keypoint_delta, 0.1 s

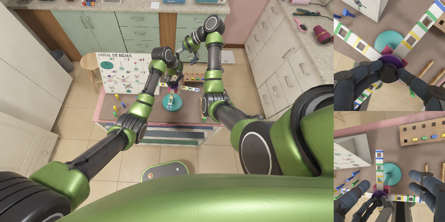R 107 597 617, -14 99 6, 99 15 -8, 65, tips 0 -42 145, 12 41 147, -12 41 147. L 41 673 519, -2 100 -1, 92 2 39, 25, tips 0 21 145, 12 -20 146, -12 -22 147. Base. Camera 934, 0 90 44, 100 0 0

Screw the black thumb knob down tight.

R500500500496500500505501500t500499500i500501500m500501500 L500499501510499490495500509t500502500i500498500m500499501 B500500500
